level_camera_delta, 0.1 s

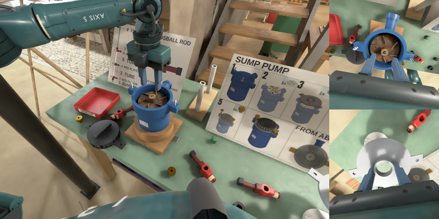R 446 408 107, -1 100 0, -57 0 82, 49. L -42 299 403, 0 100 -1, 85 0 -52, 42. Base. Head 11 46. Camera 529, 0 72 70, 100 0 0

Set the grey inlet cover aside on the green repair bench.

R542520475500505500490 L500500500500500500500 B500500500
